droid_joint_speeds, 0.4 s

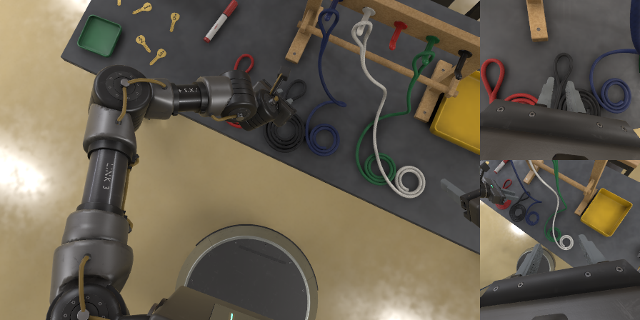R joints 103 59 -107 128 -54 -12 -65, 498 -267 1163, 39 34 -86, 65 -76 0, 70. L joints 68 24 -105 85 -34 -32 -69, 600 120 907, 46 -22 -86, -43 -90 0, 24. Torso joints 914. Camera 276 108 2081, 12 5 -99, 34 -94 -1

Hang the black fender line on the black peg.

[0.00, 0.00, 0.00, 0.00, 0.00, 0.00, 0.00, 0.36, -0.05, -0.02, -0.03, -0.08, 0.09, 0.03, -0.08, 0.78, 0.000]
